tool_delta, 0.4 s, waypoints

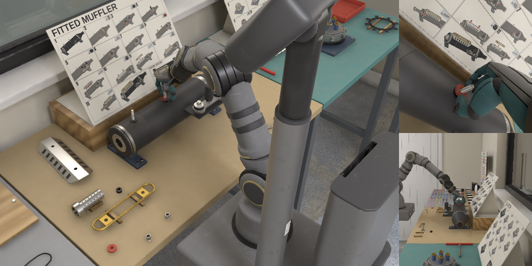R -102 890 1183, 0 100 1, -61 -1 79, 10, tips 14 23 91, 15 53 91, 6 37 55. Base. Camera 1828, 0 66 75, 100 0 0

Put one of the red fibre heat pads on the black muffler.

R500500502500500500490t500504498i501496499m500501499 B500500500
